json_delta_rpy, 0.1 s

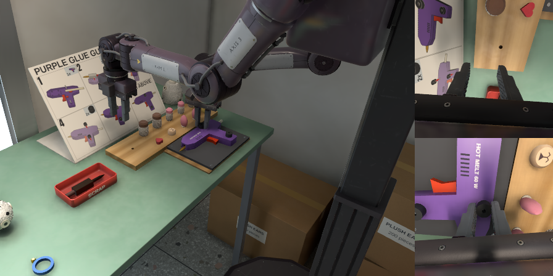R 441 -75 51, 0 0 -100, 98 17 0, 21. L 588 155 132, 0 0 -100, -100 0 0, 40. Base. Camera -154 832 705, 44 -71 -55, -82 -56 6

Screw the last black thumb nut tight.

{"right": {"rotation": {"roll": 0.1, "pitch": -0.1, "yaw": -12.8}, "grip": 0.11}}
